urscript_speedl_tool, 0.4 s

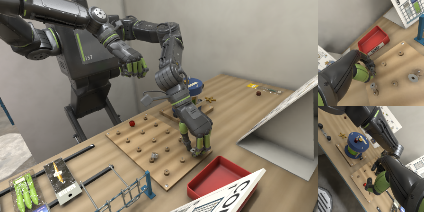R -105 235 623, 0 100 1, 92 0 -40, 13, tips 18 27 106, 18 67 108, 6 43 74, -10 40 66, -22 39 60. L 75 384 407, 0 100 1, -66 0 75, 9, tips 15 -34 124, 24 -58 125, 6 -59 125, -10 -40 65, -21 -39 58. Base. Camera 408, -3 49 87, 100 7 0

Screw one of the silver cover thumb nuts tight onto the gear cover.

speedl(in_tool([0.000, 0.000, 0.000, 0.00, 0.00, 0.00]), a=5) # right
rq_move(219) # right
set_thumb([0.000, 0.000, 0.000]) # right
set_index([0.000, 0.000, 0.000]) # right
set_middle([0.000, 0.000, 0.000]) # right
set_ring([0.000, 0.000, 0.000]) # right
set_little([0.000, 0.000, 0.000]) # right
speedl(in_tool([0.000, 0.001, -0.021, 0.00, 0.00, 0.00]), a=5) # left
rq_move(255) # left
set_thumb([0.002, -0.012, -0.006]) # left
set_index([-0.002, 0.011, -0.004]) # left
set_middle([-0.001, 0.011, -0.004]) # left
set_ring([0.000, 0.000, -0.006]) # left
set_little([0.001, 0.000, -0.006]) # left
set_base([0.000, 0.000, 0.000])
